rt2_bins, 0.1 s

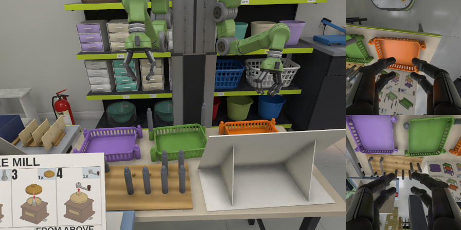R 490 -271 339, 34 2 -94, -6 100 0, 34, tips 18 -25 147, 18 25 147, -18 24 146, -18 -25 146. L 357 270 194, 29 -19 -94, 0 98 -19, 34, tips 18 25 147, 18 -25 147, -18 -25 147, -18 25 147. Base. Camera 1258 -190 613, -87 3 -50, 5 100 -3

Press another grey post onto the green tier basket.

0 142 131 132 128 127 132 186 128 128 128 128 128 128 128 128 128 128 128 128 128 128 128 128 128 128 185 128 128 128 128 128 128 128 128 128 128 128 128 128 128 128
